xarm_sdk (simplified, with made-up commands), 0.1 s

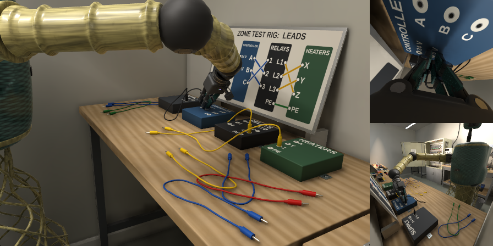R 819 -47 927, -2 68 -73, -100 -3 -1, 11. Base. Camera 194 -1133 1230, 42 86 -30, 90 -44 0
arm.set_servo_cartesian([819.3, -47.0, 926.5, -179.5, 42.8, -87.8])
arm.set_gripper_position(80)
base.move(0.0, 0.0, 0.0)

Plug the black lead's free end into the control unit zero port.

arm.set_servo_cartesian([818.7, -47.1, 925.2, -179.2, 35.9, -87.6])
arm.set_gripper_position(3)
